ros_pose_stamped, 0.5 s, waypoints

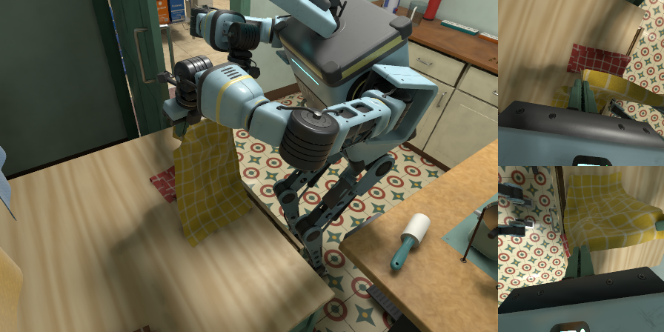R 394 -27 428, 24 16 -96, 88 39 29, 2. L 564 49 428, 18 -29 -94, -92 -40 -6, 3. Base. Camera 670 791 974, -29 -68 -68, -93 36 4
right_pose: {position: {x: 0.3937, y: -0.0273, z: 0.4276}, orientation: {x: 0.537, y: 0.831, z: 0.135, w: 0.057}}
right_gripper: {position: 0.0021}
left_pose: {position: {x: 0.5643, y: 0.0488, z: 0.4277}, orientation: {x: 0.820, y: -0.545, z: 0.158, w: 0.071}}
left_gripper: {position: 0.0026}
base: {forward: 0.0000, left: 0.0000, turn_left: 0.000}

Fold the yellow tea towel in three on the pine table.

right_pose: {position: {x: 0.4064, y: -0.0588, z: 0.4573}, orientation: {x: 0.534, y: 0.829, z: 0.149, w: 0.070}}
right_gripper: {position: 0.0038}
left_pose: {position: {x: 0.5789, y: 0.0174, z: 0.4616}, orientation: {x: 0.814, y: -0.542, z: 0.193, w: 0.085}}
left_gripper: {position: 0.0057}
